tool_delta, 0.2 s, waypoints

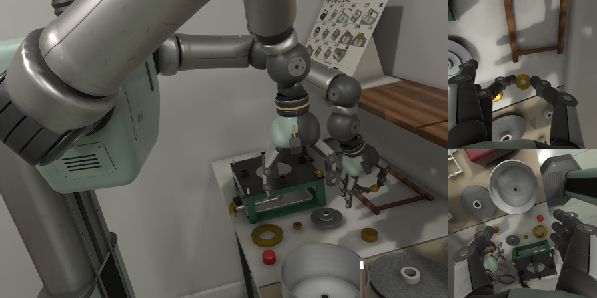R 91 355 625, 0 100 0, -100 0 8, 99, tips 0 -59 145, 23 58 147, 0 58 147, -23 58 147. L 321 536 864, 37 90 22, 93 -37 -2, 22, tips 0 22 144, 23 -78 145, 0 -17 146, -23 -81 144. Base. Camera 1448, -7 38 92, 99 17 0

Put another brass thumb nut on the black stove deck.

R500500500500500500501t500500500i500500500m500500500r500500500 L535474477502494460485t500490497i500500500m500516494r500502501 B500500500
